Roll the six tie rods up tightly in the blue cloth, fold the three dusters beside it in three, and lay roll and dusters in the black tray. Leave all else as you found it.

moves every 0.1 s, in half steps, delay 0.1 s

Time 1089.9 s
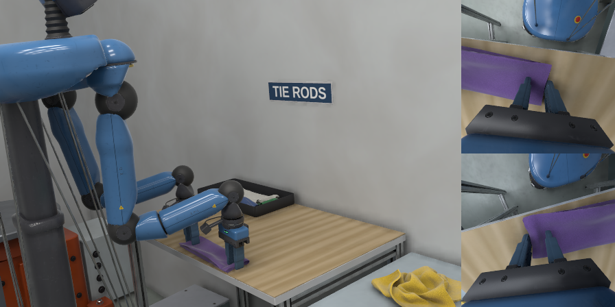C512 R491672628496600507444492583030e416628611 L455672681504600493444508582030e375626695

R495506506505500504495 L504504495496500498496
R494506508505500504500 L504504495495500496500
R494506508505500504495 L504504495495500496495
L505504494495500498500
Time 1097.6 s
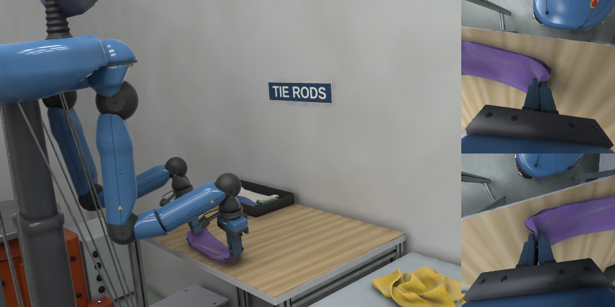C512 R492663633502597523443482580009e416628611 L460662682521598494446516583004e372627695

R512474527509500491500 L508472526509500489500
R511472529508498488500 L509472528508500488500
R510472531508498488500 L511472529508498488500
R510472531509500489500 L509472528509498489500
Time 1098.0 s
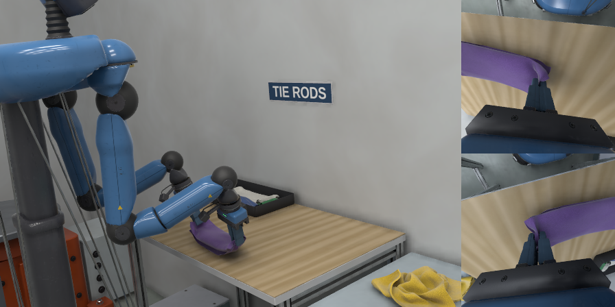C512 R495657639510595529440482578009e415628611 L462656687529596501448516584003e370627695

R511474529509500489500 L509472528509500491500
R509476524509498491500 L507476523506500492500
R505486513 L505486513505498494500
hold
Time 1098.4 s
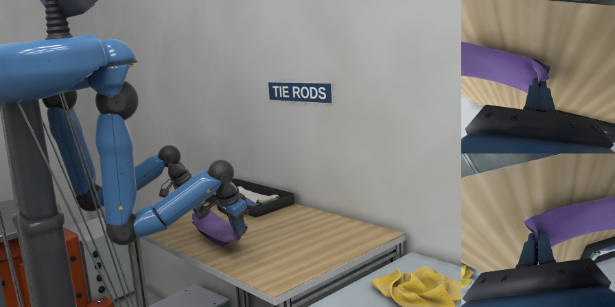C512 R497651645516592535439482577009e415628611 L464650693536593506448515584003e370627696

R500500500 L500498500
hold
hold
hold
R498492519502500496500 L498494519501500498500
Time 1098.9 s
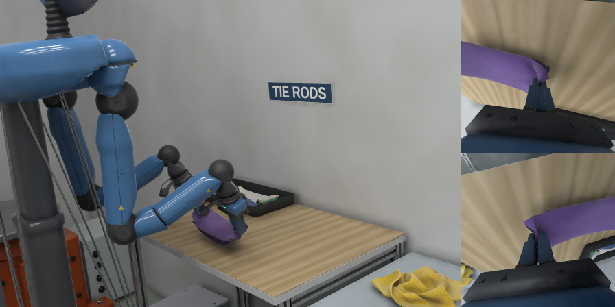C512 R497651645516592535439482577009e416628611 L464650693537593507448514584003e369627696

R498486539502500495500 L497486536502500496500
R498482549502498495500 L495484546502500495500
R495480555504498495500 L494482552505500494500
R495482555505498494500 L494482552505498494500
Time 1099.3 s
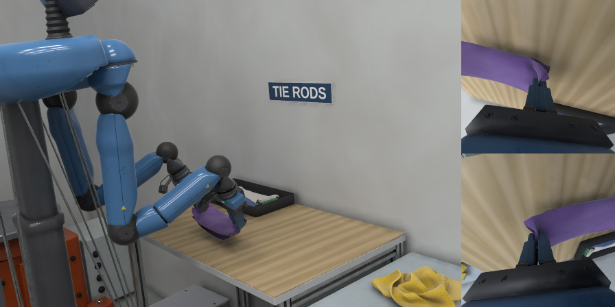C512 R497648654519591536437483576009e416628610 L463647701540591508448515584003e368628697

R497484556505498494500 L494484552504498495500
R495486561 L494488558
R492488567 L491490564
R491492570499500502500 L491494570499498502500
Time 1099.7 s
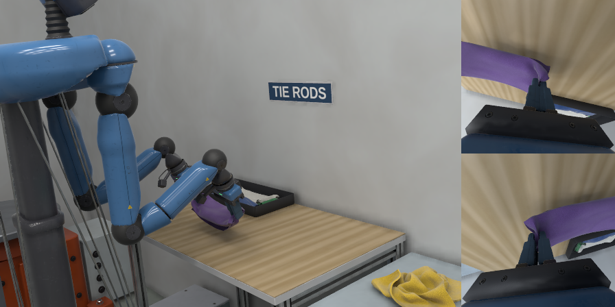C512 R496645667522590539436483575009e419628610 L462644714542590510448514584003e367628698

R491494575498498504500 L488496576
R489496578498498504500 L487498578497498503500
R487498578497498503500 L488498576497498503500
R488498576497498503500 L486498575498500504500
